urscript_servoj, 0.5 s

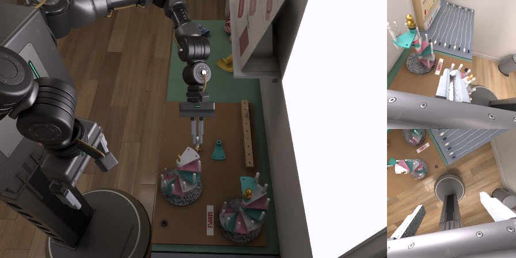R joints 155 14 -125 127 -40 41 -158, 368 -117 575, 0 0 -100, 0 -100 0, 110. L joints 73 60 -100 111 -22 7 62, 497 200 290, 24 -75 -61, -95 -30 0, 8. Torso joints 921. Base. Camera 651 -323 1140, -17 54 -82, 96 29 -1
servoj([2.6971, 0.2463, -2.1777, 2.2171, -0.6916, 0.7209, -2.7520]) # right
rq_move(0) # right
servoj([1.2706, 1.0390, -1.7504, 1.9405, -0.3876, 0.1188, 1.0882]) # left
rq_move(236) # left
set_torso([0.921])
set_base([0.000, 0.000, 0.0000])

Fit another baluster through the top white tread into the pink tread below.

servoj([2.6983, 0.2465, -2.1761, 2.2187, -0.6910, 0.7213, -2.7495]) # right
servoj([1.3741, 0.8438, -1.8429, 1.6045, -0.6182, 0.6105, 0.6989]) # left
rq_move(254) # left
set_base([0.000, 0.000, 0.0004])
